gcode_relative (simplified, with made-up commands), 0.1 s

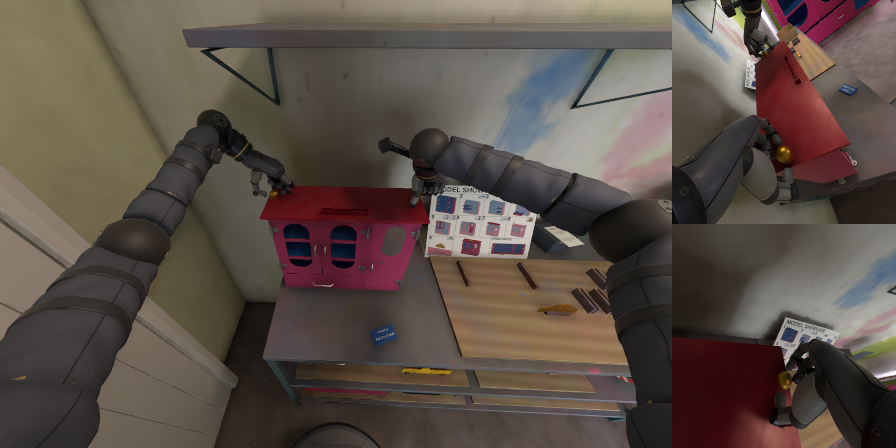R 652 -216 1189, -1 0 -100, 82 -58 -1, 23, tips 16 21 106, 16 73 107, 7 43 75, -10 40 66, -21 39 60. L 664 195 1188, -1 0 -100, -12 99 0, 23, tips 17 -21 107, 16 -73 108, 6 -44 74, -10 -41 65, -22 -39 59. Base. Camera 135 2 1574, 73 2 -68, 3 -100 0

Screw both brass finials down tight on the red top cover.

T1 G91 G1 X1.5 Y-0.1 Z0.8 A-0.1 B0.0 C10.9 S22.9
T2 G91 G1 X0.4 Y0.1 Z0.1 A0.1 B0.1 C11.0 S22.6
